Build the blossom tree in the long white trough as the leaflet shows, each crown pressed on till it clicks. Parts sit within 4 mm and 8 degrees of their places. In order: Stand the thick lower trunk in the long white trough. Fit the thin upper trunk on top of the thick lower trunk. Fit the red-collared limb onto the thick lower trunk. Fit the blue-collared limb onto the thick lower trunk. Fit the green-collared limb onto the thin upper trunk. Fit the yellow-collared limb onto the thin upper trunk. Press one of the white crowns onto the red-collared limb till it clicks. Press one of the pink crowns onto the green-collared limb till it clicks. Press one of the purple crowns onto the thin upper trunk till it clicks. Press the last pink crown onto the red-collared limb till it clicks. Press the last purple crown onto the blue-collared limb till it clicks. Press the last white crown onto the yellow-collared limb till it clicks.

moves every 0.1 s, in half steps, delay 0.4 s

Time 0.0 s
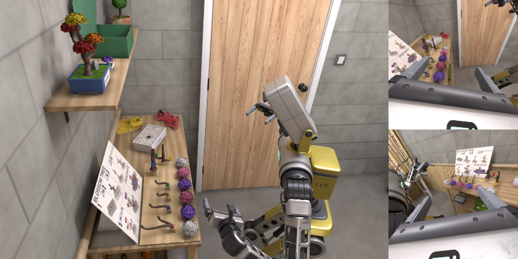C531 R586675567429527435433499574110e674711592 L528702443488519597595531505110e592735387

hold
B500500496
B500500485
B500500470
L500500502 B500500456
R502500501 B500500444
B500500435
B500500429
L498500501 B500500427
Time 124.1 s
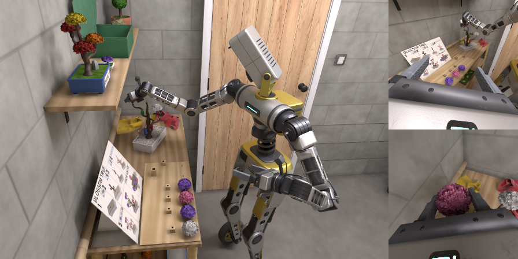C531 R406687642445559559573499569071e502684613 L548665450429519568570531564110e634698446

R496506500500500496500
R494512501498500492500
R493512504496500493500
R493512504496500493500
R491514504496500491500
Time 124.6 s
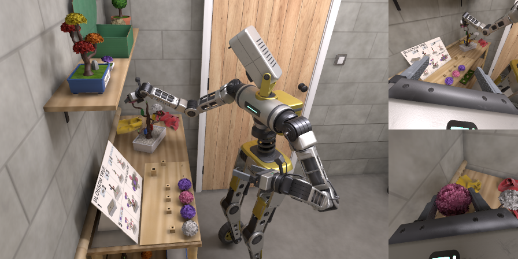C531 R406688642446560559573498569071e502684612 L548665450429519568570531564110e634698446

R491514504496500491500
R491516504496500491500
R493518504496500493500
R492520502496500493500
R492522502496500491500
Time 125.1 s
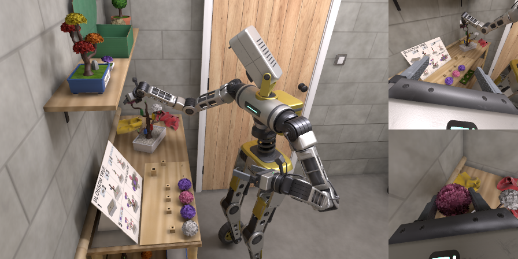C531 R404690643450566557573495569071e498680611 L548665450429519568570531564110e634698446

R495524503496500491500
R496528502496500491500
R496532502496500491500
R497536499496500491500
R499538498495502489500
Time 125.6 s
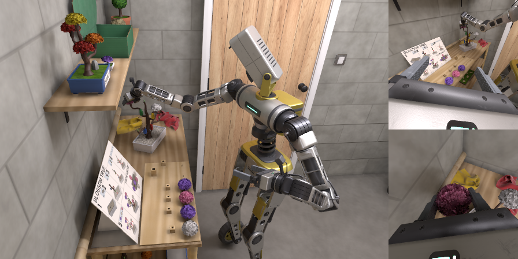C531 R402692644455571555572492569071e495675609 L549665450429519568570531564110e634698446

R500542500495502489500
R502542499496500491500
hold
hold
R504542498495500489500
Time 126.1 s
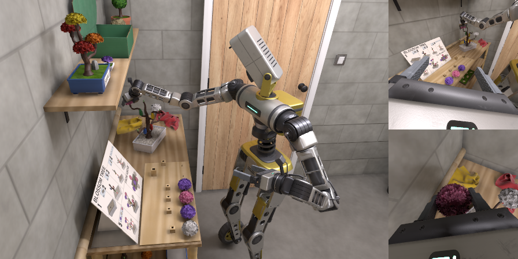C531 R401693644459574554572490569071e493670608 L549665450429519568570531564110e634698447

R504546498494502487500
R504548498494502487500
R504550498494500487500
R505550497
hold
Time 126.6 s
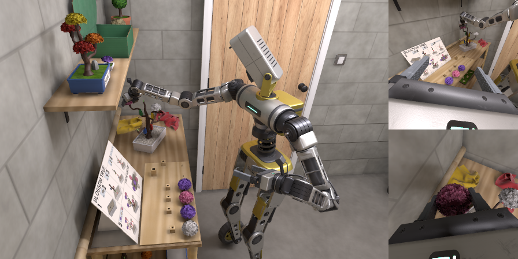C531 R401694644460575553572490569071e492668608 L549665450429519568570531564110e634698447

hold
R507536496498502496500
R507526496502502504500
R508516498504500507500
R508508498504500509500
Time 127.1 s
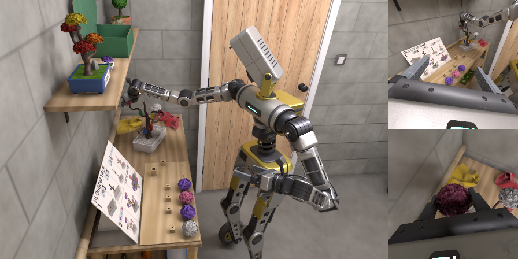C531 R400694644461576552571489569071e491667607 L549665450429519568570531564110e634698447

R510502497505500511500
R511496495504500512500
R513494494504500513500
R514490493507500514500
R517488494507502514500
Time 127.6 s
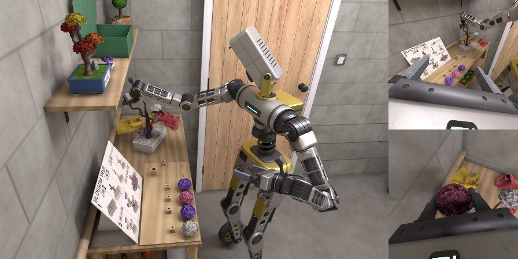C531 R402692644455570555572492569071e496675610 L549665450429519568570531564110e634698446

R515488495506500513500
R509494496504500509500
R504498498502500504511
hold
hold
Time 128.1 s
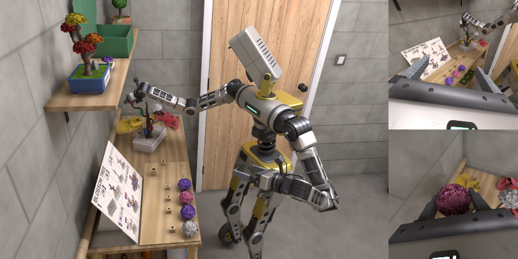C531 R406688642447561559573498569071e501684613 L548665450429519568570531564110e634698446

hold
R504498498
R513486487
R526472471e504512491
R540462460e508516489
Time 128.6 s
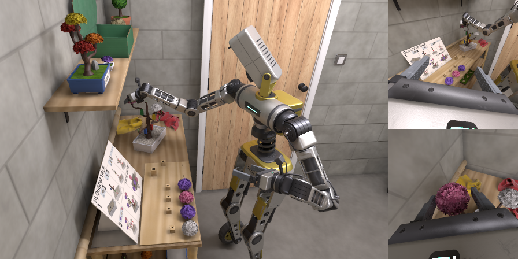C531 R406688642446559559573498569082e502684613 L548665450429519568570531564110e634698446

R553462458e513520496
R572478466500496500500e531534509
R590500470500490500500
R594518460500484500500
R586530444500478500505
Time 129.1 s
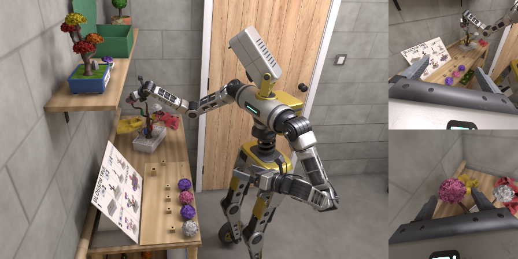C531 R415681634445559559573499569082e504688612 L548665450429519568570531564110e634698446

R570540425499470498500
R557544413499466498500e566546494
R552546407500466500500e566542489
R550548403500464500500e566536494
R548548404500464500500e564528497
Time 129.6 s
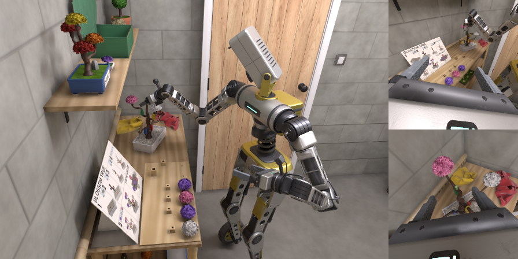C531 R437685621435559549560499580087e521701616 L548665450429519568570531564110e634698446

R548546404500464500500e563524500
R550546403500464500500e559518502
R551546405500464500500e558514504
R551544405498464501500e554510504
R551544405498464501500e552508505
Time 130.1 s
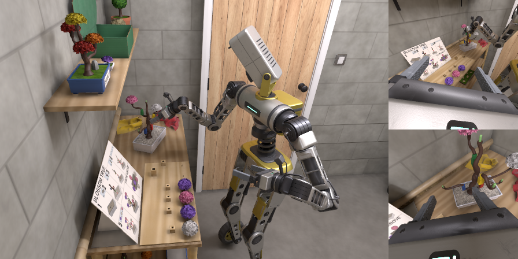C531 R450697596423558525530499595087e538710615 L548665450429519568570531564110e634698446

R551546405500464500500e547504505
R552548407500464500500e541500506
R554550408499466498500e539502507
R556552411497466499500e534500505
R557554413498466501500e532498506
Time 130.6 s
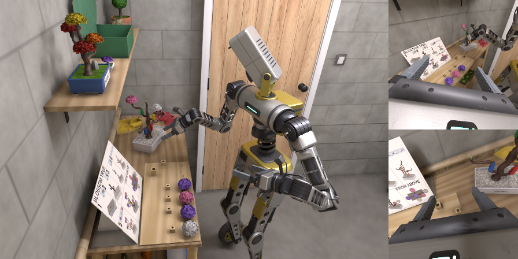C531 R464709570419558499498499600087e552713616 L548665450429519568570531564110e634698446

R558556415500466500500e527498504
R561556416500468500500e522500500
R560558419498468501500e519500497
R559558421498470501500
R555556427499472498500
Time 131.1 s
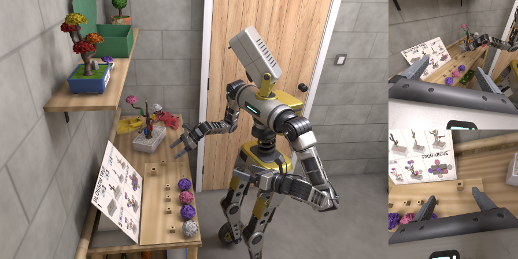C531 R479723546423558473467499594087e561713617 L548665450429519568570531564110e634698446

R546544444499478498500
R529528465500484500500
R514514484
hold
hold
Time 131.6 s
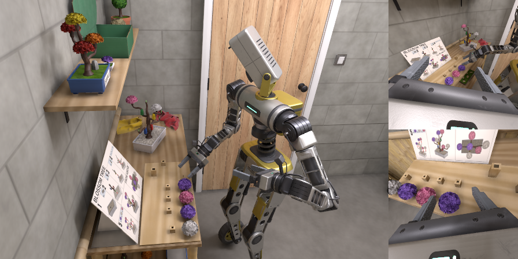C531 R494738526432558454444500583087e565714615 L548665450429519568570531564110e634698446

hold
hold
R500500500
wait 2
R491522496
R483542488e499504485
R479550486e498506479
R482548487
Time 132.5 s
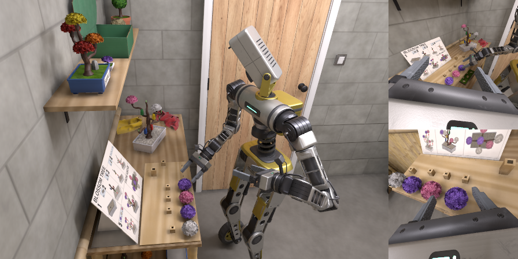C531 R496740524434558452441500581087e565714615 L548665450429519568570531564110e634698446

R484542490
R487534491
R493520495
hold
hold
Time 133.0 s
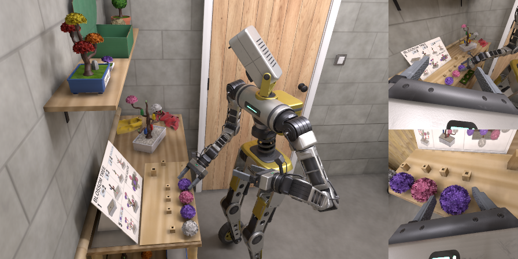C531 R491752521434558452441500581087e563715610 L548665450429519568570531564110e634698446

R500500500500500500460
R500500500500500500460
R500500500500500500460
R500500500500500500490
R500500500500500500490
R500500500500500500490
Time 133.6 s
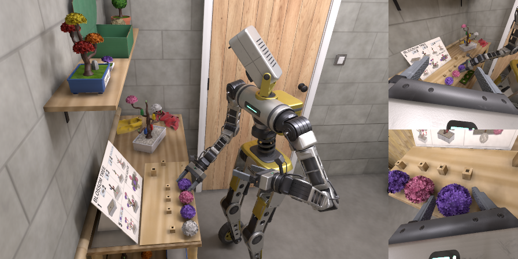C531 R490754520434558452441500581071e562715609 L548665450429519568570531564110e634698446

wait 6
R500480500
R499458503
R489444514500504500500
R478440531500510500500e494496514
R461438551500516500500e493496517
R451438567500520500500e487494522
R446438574500522500500e482492522
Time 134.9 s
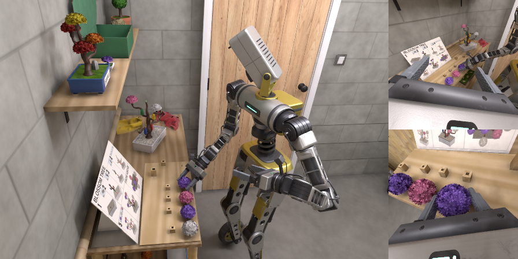C531 R490748521434558452442500581071e561715611 L548665450429519568570531564110e634698446

R446440574499524498500e480492519
R446440574499524498500e477492516
R446440576500524500500e473492513
R448440575500524500500e470492511
R447440573500524500500e464492509
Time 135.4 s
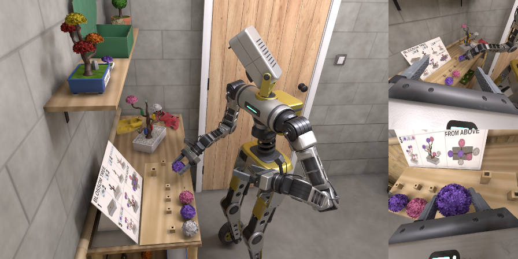C531 R477730539426558465458501591071e557713616 L548665450429519568570531564110e634698446

R446440574500524500500e461492506
R446440576501522497500e458490505
R448438575501522497500
R448440575500524500500
R448440575500524500500
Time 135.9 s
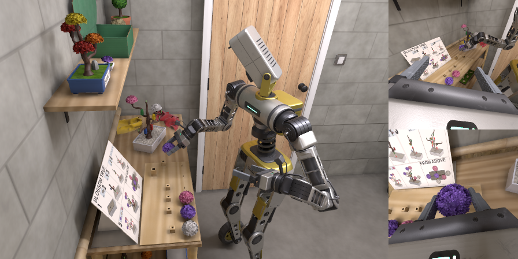C531 R464715557421558480476501597071e548711620 L548665450429519568570531564110e634698446

R450440574500524500500e449484501
R448440575500524500500e447482497
R448440575500522500500e446476500
R448438575500522500500e445470501
R450440574499524498500e445466503
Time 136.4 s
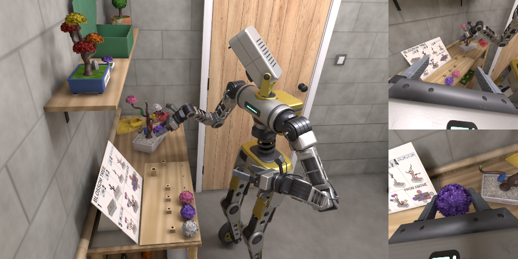C531 R450699577420559497497502600071e535706621 L548665450429519568570531564110e634698446

R452442573499524498500e447462502
R455444567500520500500e453462504
R465458551500516500500
R477472534500510500500
R490486516501506502500
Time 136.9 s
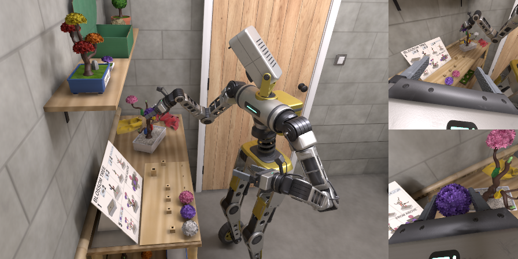C531 R437683597421560514519502598071e520698621 L548665450429519568570531564110e634698446

hold
R500500500
hold
hold
hold
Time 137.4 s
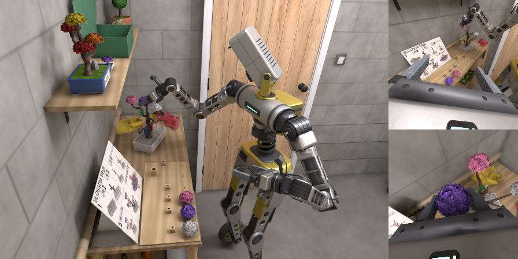C531 R430674607423560522529502596071e515693622 L548665450429519568570531564110e634698447

hold
R498498519
R496496540
R494494564e512494523
R492494578e518486540
R491496581501500497500e522476554
R492500573
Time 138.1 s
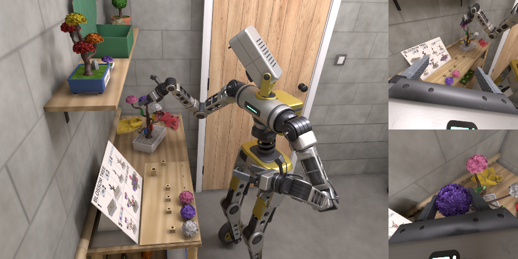C531 R429674611423560522529502596071e516692624 L548665450429519568570531564110e634698446

R494508550
R497514526
R499514512
R499512503
R500508500
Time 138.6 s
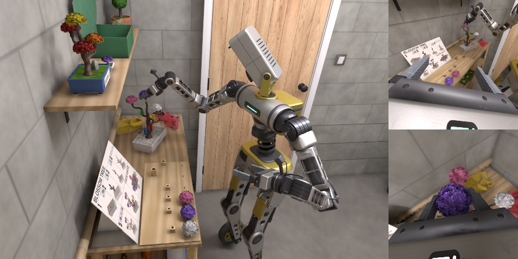C531 R427674630424561522529502596071e521689634 L548665450429519568570531564110e634698447

R501508497
R502510499
R500512500
R500510500
R500510500
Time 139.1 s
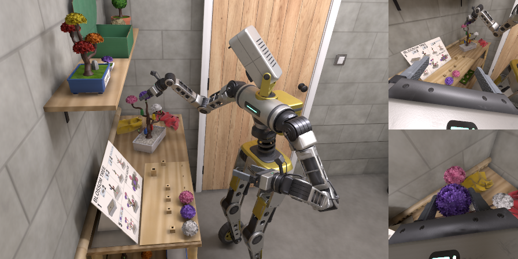C531 R427677631424561522529502596071e522690634 L548665450429519568570531564110e634698447

hold
hold
hold
R505506493504500503500
R510512488
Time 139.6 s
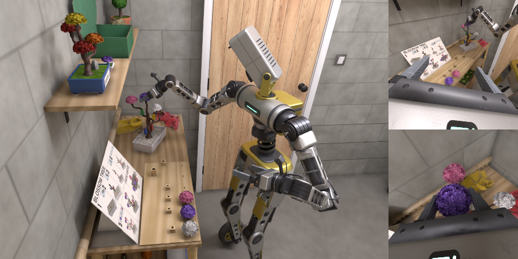C531 R427680631424561522529502596071e524691634 L548665450429519568570531564110e634698447

R507520492
R502530495500498496500
R501540497498498492500
R501546497497500490500
R499548498
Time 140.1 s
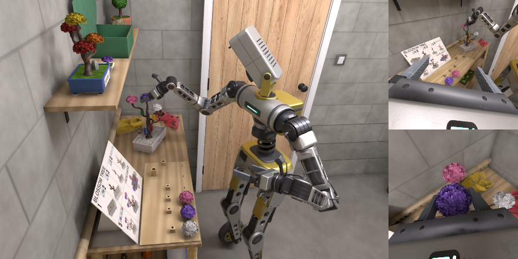C531 R429680630422558524529500596071e525693634 L549665450429519568570531564110e634698447

hold
hold
R497536499496500491500e500510491
R497524499496500493500e496506493
R495512498497500495500e496500496
R497504499498500496500e495498498
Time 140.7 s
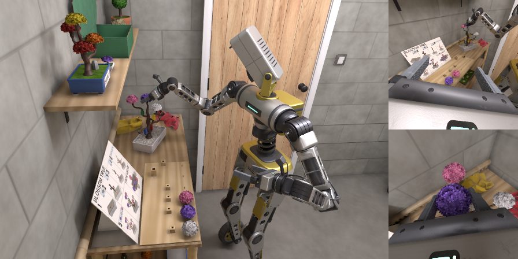C531 R429680630421557524529500596071e526693634 L549665450429519568570531564110e634698447

R497500499
R499500498498500501511
hold
R500500500500500500500
hold
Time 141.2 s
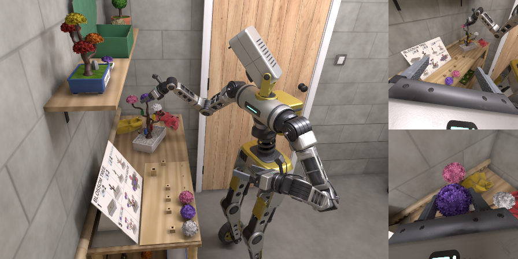C531 R429680630422558524529500596071e525693633 L548665450429519568570531564110e634699446

R504498500
R520486495
R538472487
R554460482
R559456475500496500500e512480528
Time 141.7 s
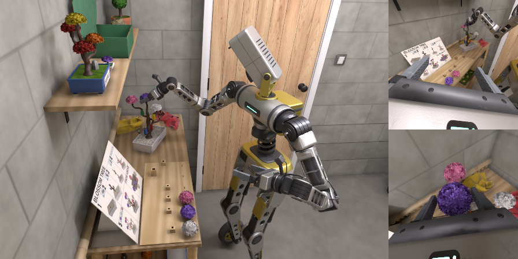C531 R429680629422558524529500596082e525693633 L548665450429519568570531564110e634698446

R553470449500486500500e513484525
R547490425499476498505e515492517
R542522410499470498500e526512503
R540546406500466500500e539530494
R539560404500466500500e545538487
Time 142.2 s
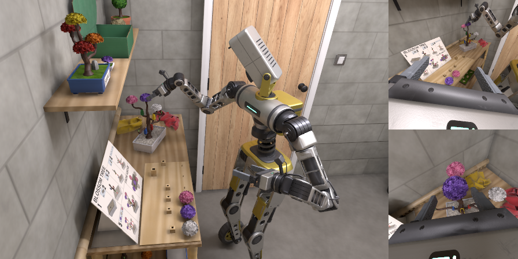C531 R442671622421557520525500597082e528691638 L548665450429519568570531564110e634698446

R541560403500466500500e546534486
R541558403500466500500e547528487
R542558405500464500500e544520494
R542558405497464499500e536500513
R544558404497464499500e528496515
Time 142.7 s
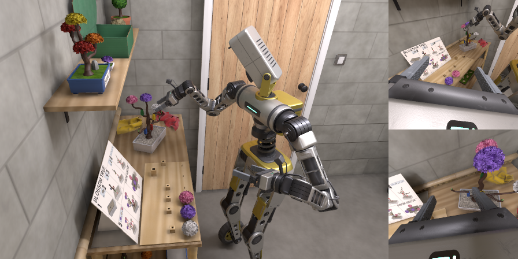C531 R454683595419558494492500600087e538698636 L548665450429519568570531564110e634698446

R544556404500466500500e517490516
R544558404500466500500e506488513
R545558406500464500500e501494506
R545560406500464500500e488496504
R545558406500466500500e481500494
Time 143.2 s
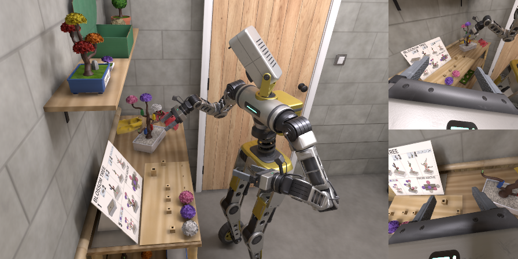C531 R464697572424558470464500593087e546699638 L548665450429519568570531564110e634698446

R545558406499468498500e474502488
R545556406499472498500e479516472
R544556409500476500500e479522463
R544556409500480500500e484528454
R544556409500482500500e496536444
